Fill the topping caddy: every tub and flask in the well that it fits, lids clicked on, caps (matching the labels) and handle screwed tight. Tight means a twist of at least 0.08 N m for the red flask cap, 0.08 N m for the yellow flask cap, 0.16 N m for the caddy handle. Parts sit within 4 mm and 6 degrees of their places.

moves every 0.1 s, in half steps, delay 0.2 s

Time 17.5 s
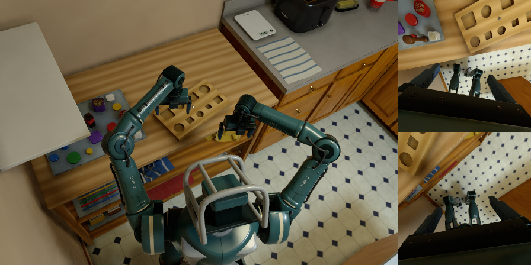C558 R567772413500600499600500508110e629717373 L503761433500600500600500508110e460722370

R500500500 B511520422
L500500500 B511520421
B511520421
B510520421
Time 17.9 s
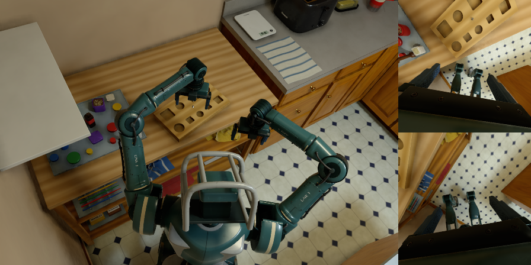C558 R580772409500600500599500485110e632717356 L523761443500600500599500484110e466722392

B510519423
B510518426
B510518429
B509517435
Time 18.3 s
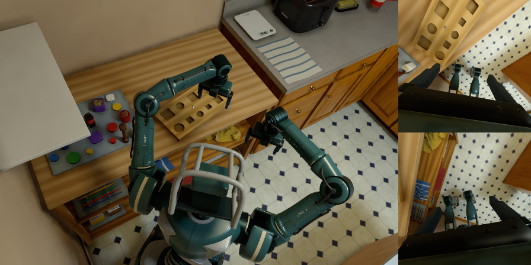C558 R593772401500600500592500461110e630717338 L545761448500600500592500461110e478722412

B507515441
B506513448
B506511456
B505509464
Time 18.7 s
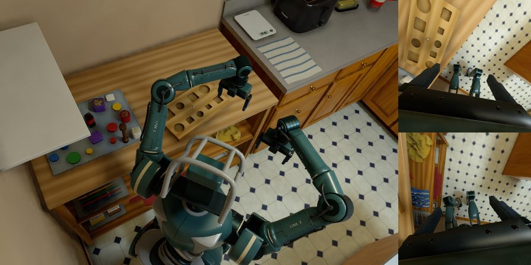C558 R602772393500600500583500444110e626717323 L564761449500600500583500444110e492722427

B503507473
B502505482
B501502491
hold
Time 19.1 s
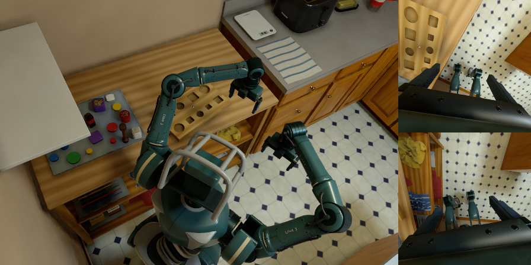C558 R606772389500600500577500437110e622717315 L573761448500600500577500437110e501722434

hold
hold
hold
hold
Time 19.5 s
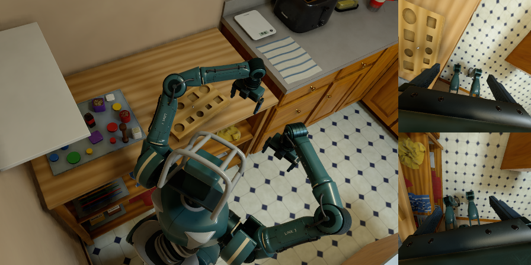C558 R607772388500600500576500435110e622717314 L575761447500600500576500435110e502722434

hold
R500494500e500494500 L500494500e500494500
R500480500e500480500 L500480500e500480500
R500464500e500466500 L500464500e500466500
R500452500e500458500 L500452500e502458499
R500448500e497456499 L500448500e503456498
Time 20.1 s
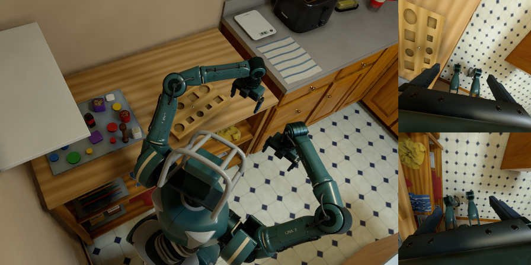C558 R607770388500600500576500435110e622715314 L575759447500600500576500435110e502720434

R500454500e497458499 L500452500e502458499
R500462500e500460500 L500460500e500460500
R500470500e503462501 L500470500e498460501
R500482500e503470501 L500484500e497470502
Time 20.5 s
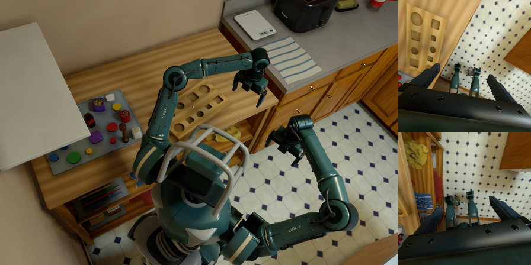C558 R607759388500600500576500435110e621705314 L575748447500600500576500435110e503710434

hold
L500500500
hold
hold
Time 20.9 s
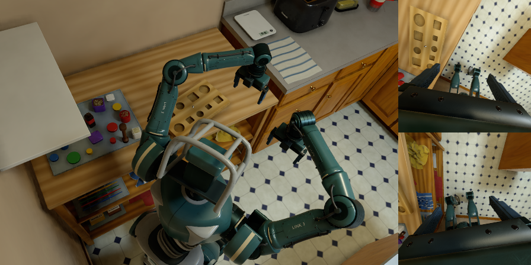C558 R607755388500600500576500435110e621699314 L575744447500600500576500435110e502704434

hold
Le501508509
Le502522520
R500500500 Le504530527
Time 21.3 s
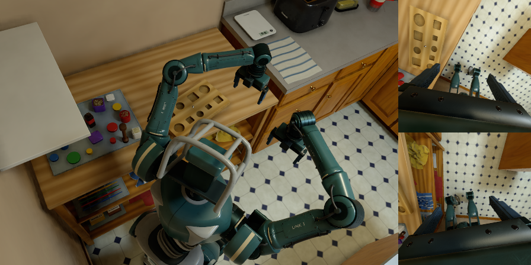C558 R607755388500600500576500435110e621699314 L575744447500600500576500435110e502704434

Le507532527
Le508534526
Le509534523
L500500500e512534521
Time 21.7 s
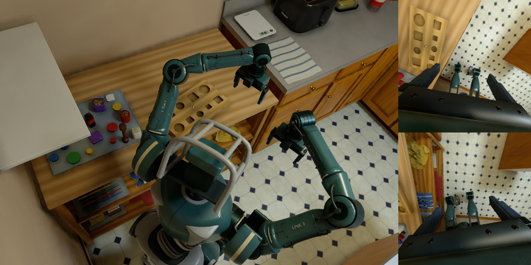C558 R607755388500600500576500435110e621699314 L575744447500600500576500435110e503710439

Le509524513
hold
hold
L478516503500502500500e469496507
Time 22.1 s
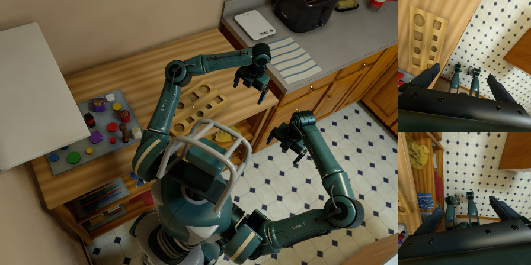C558 R607755388500600500576500435110e621699314 L575744447500600500576500435110e505717444

L454536508e439502518
L433550512500504500500e425518528
L423560515500508500500e417532531
L420564514500510500500e412538527
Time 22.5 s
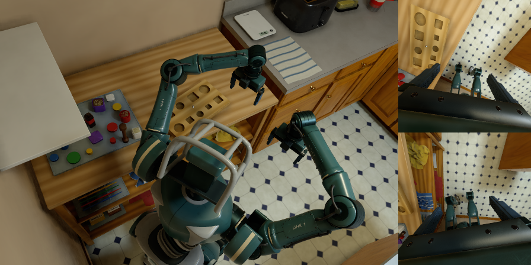C558 R607755388500600500576500435110e622699314 L572746448500600500576500435110e499717446

L420564514500508500495
L418564515498508501500
L418564515498508501492
L418562515500510500500
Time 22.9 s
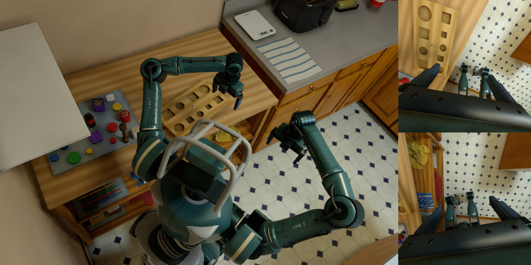C558 R607755388500600500576500435110e622699314 L553761451500600501571500430108e480725451

L420562514500510500495
L420562514500508500500
L418564515499508503495
L418564515499508503500
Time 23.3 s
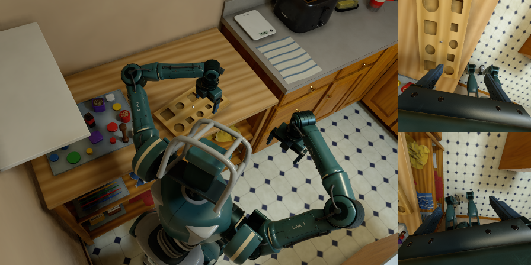C558 R607755388500600500576500435110e622699314 L535776454501600500566500425095e461736452

L420564514500508500495
L420564514500508500500
L418560515501510502494
L414548516501510502500
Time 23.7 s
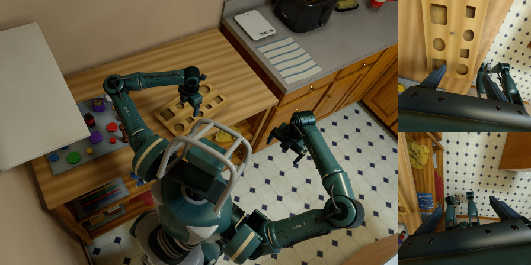C558 R607755388500600500576500435110e622699314 L516790457500600500561500421085e443748446

L409534517500510500494
L403516518500510500500
L397504520501510502500e449546433
L397500520501510502500
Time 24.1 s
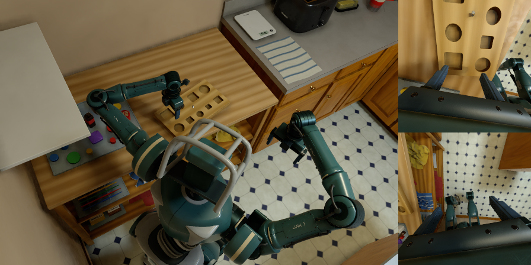C558 R607755388500600500576500435110e622699314 L497801461500600500555500417073e427758434

L399500519501512502500
L396500519501512502500e468518440
L396500519501510502500e468494440
L396500519501510502500e474482445
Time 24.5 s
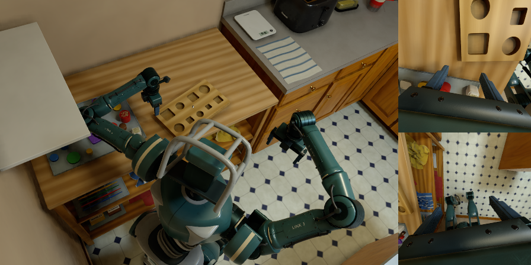C558 R607755388500600500576500435110e622699314 L474802465500600500548500412073e417767420

L397498520500512500500e479472452
L397498520500512500500e481464455
L397500520501510502500e488476469
L397498520501510502500
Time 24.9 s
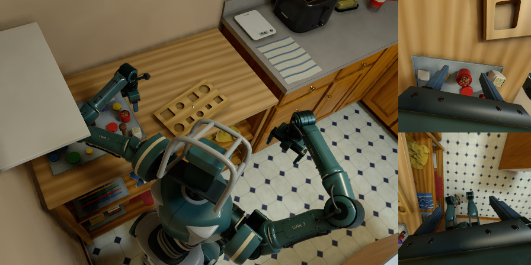C558 R607755388500600500576500435110e621699314 L451802468501600500540500408073e411764407

L397500520501512502500
L399502519501512502500
L405506517501510502500
L424512514
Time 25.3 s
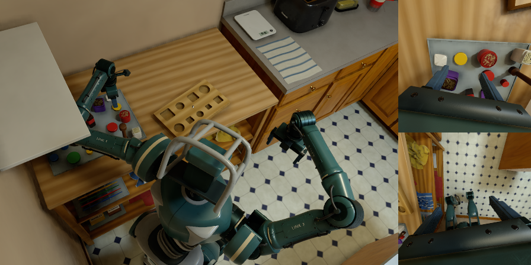C558 R607755388500600500576500435110e621700314 L431801472501600500534499406073e409761401

L448516509501502502500e501506502
L475512505
hold
hold
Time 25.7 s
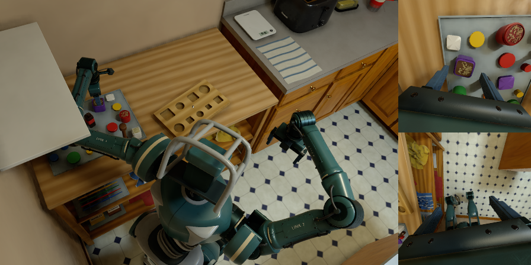C558 R607755388500600500576500435110e621700314 L412804475501600500528500404073e409760401

L500500500
L500504500500500500495
L501520497500506500500
L502536496500510500500
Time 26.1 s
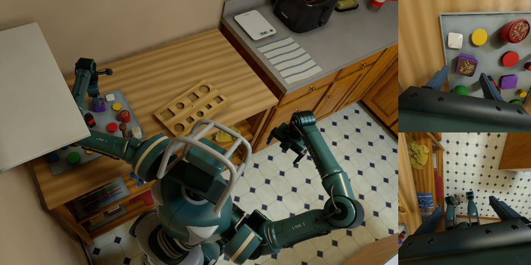C558 R607755388500600500576500435110e621700314 L411804475500600500528500404073e409761401

L502544496
L501546497500502500500
L502538499
L500528500
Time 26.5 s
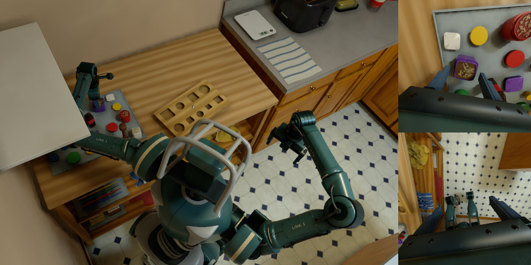C558 R607755388500600500576500435110e621700314 L411810475500600500524500403068e409761400

L500514500
hold
hold
L500500500500500500460
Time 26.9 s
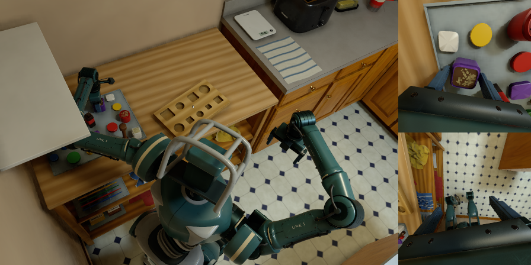C558 R607755388500600500576500435110e621700314 L411817475500600500523500403068e409762399

L500500500500500500460
L500500500500500500460
L500500500500500500460
L500500500500500500490
L500500500498500501490
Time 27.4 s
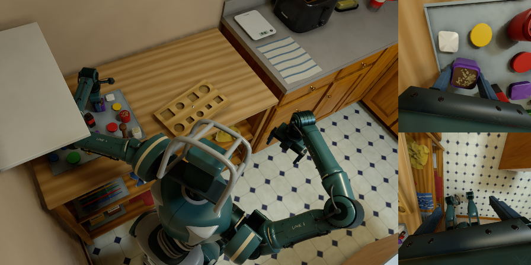C558 R607755388500600500576500435110e621700314 L411817475500600500523500403056e409762399

L500500500498500501490
L500500500500500500500
hold
hold
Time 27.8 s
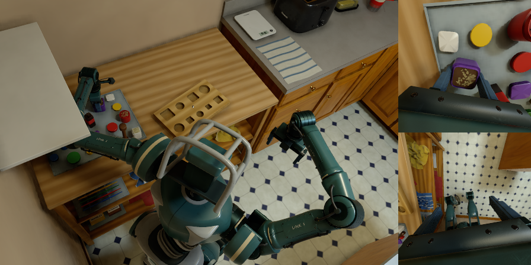C558 R607755388500600500576500435110e621700314 L411817475500600500523500403056e409762400

hold
hold
L512476499
L528452498500498500500e500498500
L553444495500492500500e502502506
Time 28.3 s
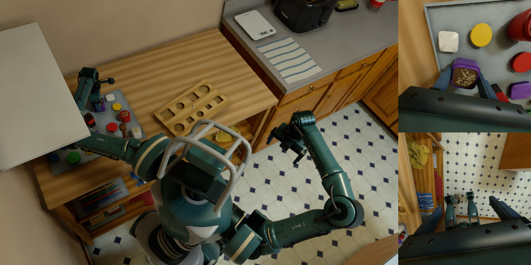C558 R607755388500600500576500435110e621700314 L411817474500600500523500403056e409762399

L573446493500486500500
L588456490500482500500
L595470490499482498500
L598486490499482498500
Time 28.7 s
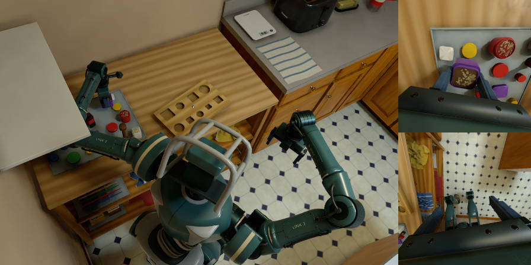C558 R607755388500600500576500435110e622699314 L424805474499600500530501405056e409761400

L601496491499480498500
L600500489499480498500e512504535
L602500490499480498500
L602500490499480498500
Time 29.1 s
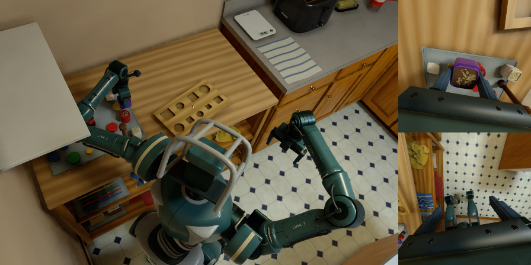C558 R607755388500600500576500435110e622699314 L446802472499600500544501410056e410760405

L600500489499480498500
L601500491499480498500
L601500491499480498500
L598500490499482498500
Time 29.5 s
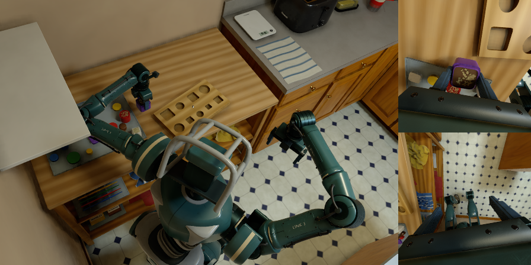C558 R607755388500600500576500435110e622699314 L468802469499600500557500418056e415759416

L592500489500482500500
L576496491500486500500
L554494494
L528496498499498498500
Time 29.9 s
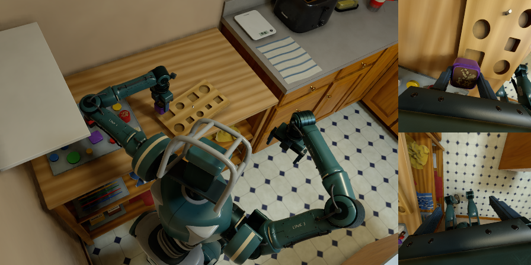C558 R607755388500600500576500435110e622699314 L489802467499600500568501427056e423757430

hold
hold
hold
L500500500
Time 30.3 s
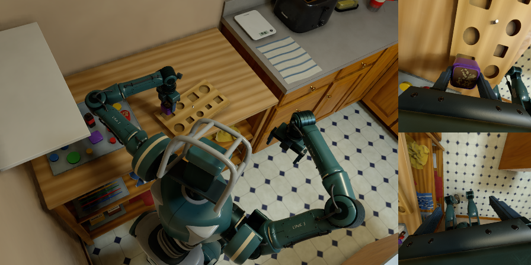C558 R607755388500600500576500435110e622699314 L495802467500600499569500428056e428757435

L500502500
L500516500
L497530499
L497538499
L497540499
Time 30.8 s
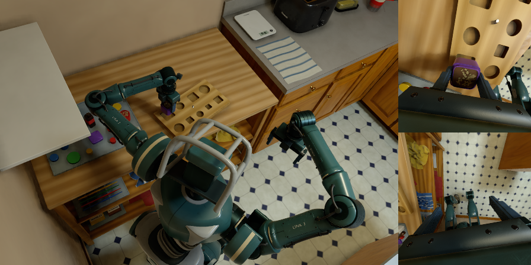C558 R607755388500600500576500435110e622699314 L495802467500600500569500428056e428757435

L499538498
L500532500
L500524500
L500518500
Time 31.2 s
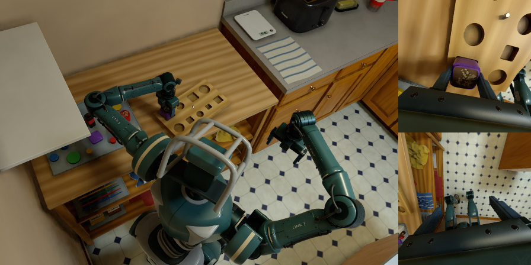C558 R607755388500600500576500435110e622699314 L494812467500600499569500428056e427757434

L500510500
hold
hold
L500502500500500500510
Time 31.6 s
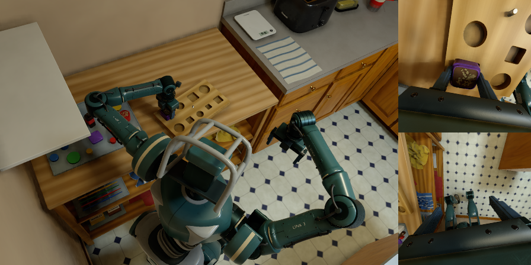C558 R607755388500600500576500435110e622699314 L494816467500600500569500428056e427758434

L500502500500500500509
hold
hold
hold
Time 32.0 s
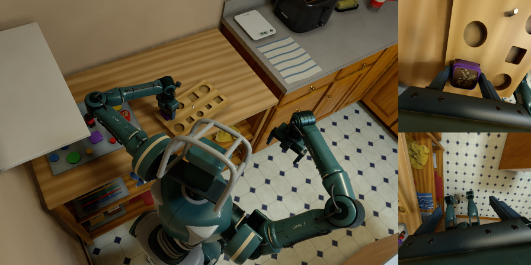C558 R607755388500600500576500435110e622699314 L494816467500600500569500428065e427758434

hold
L500480500
L500458500
L493446500
L481448501
L461460503e478506476
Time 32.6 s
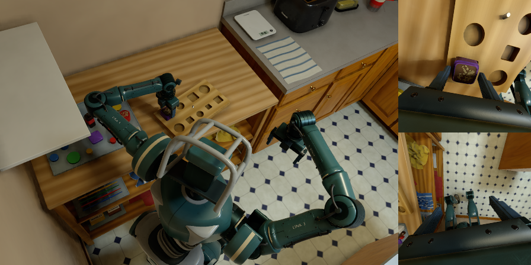C558 R607755388500600500576500435110e622699314 L494810467500600500569500428065e427757434

L437476504e465508461
L421490506e459508448
L412498507500500500503e463508440
L405502507e463510436
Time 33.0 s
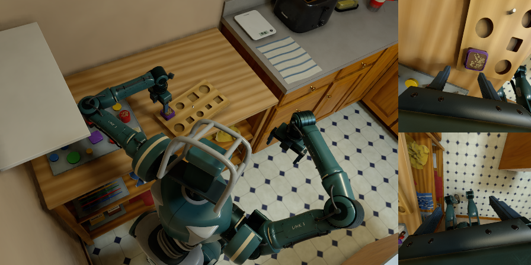C558 R607755388500600500576500435110e621700314 L483802467500600500569500428065e422758428

L398500507501500502503e468510437
L394502508
L391504508500500500503
L391502508
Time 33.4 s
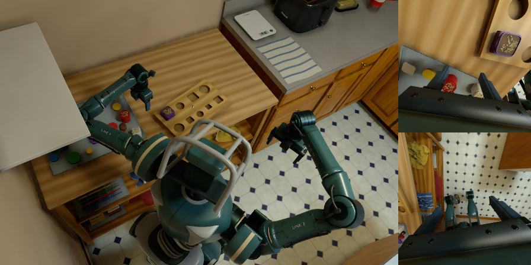C558 R607755388500600500576500435110e621699314 L462802469500600500569500428069e414760414

L391500508501500502500
L391502508e489506464
L391502508e492504471
L394502508e495502479
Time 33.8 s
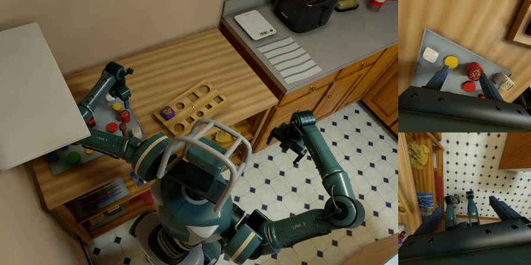C558 R607755388500600500576500435110e622699314 L437803470500600500569500428072e410760403

L394502505e497500485
L400502499
L408502493
L416500488
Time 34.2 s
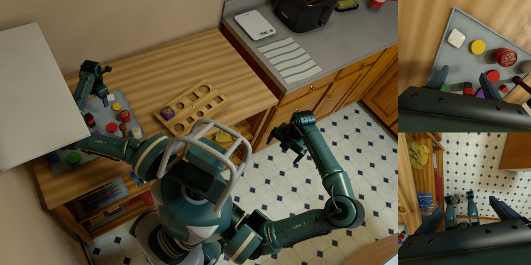C558 R607755388500600500576500435110e622699314 L414803471501600500569499428072e408761398

L422500486
L431500485
L440500483
L447502483
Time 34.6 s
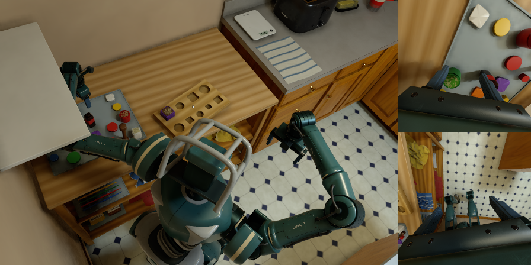C558 R607755388500600500576500435110e622699314 L396803468501600500569499428072e408760395

L453506484
L465516488
L480520492
L491514497501500502500
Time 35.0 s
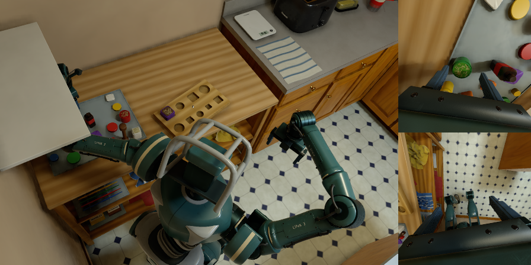C558 R607755388500600500576500435110e622699314 L384804465501600500569499428072e408759394

hold
hold
hold
L501514502500500500497
L501530502
